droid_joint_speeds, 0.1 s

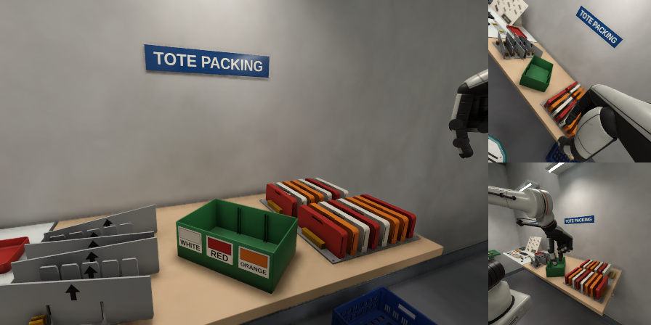R joints 74 -26 131 15 81 -109, 272 -254 317, 0 0 -100, 100 0 0, 17, tips 22 36 177, 22 88 179, 9 62 106, -14 57 94, -30 55 85. Torso joints 525. Base. Camera 220 375 395, 74 -63 -24, -64 -77 2

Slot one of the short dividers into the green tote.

[0.00, 0.00, 0.00, 0.00, 0.00, 0.00, 0.95, 0.000, 0.028, 0.000, 0.001, -0.024, 0.002, 0.000, 0.000, 0.000, 0.000, 0.000, 0.000, 0.000, 0.000, 0.000, 0.000, 0.000, 0.000, 0.00]
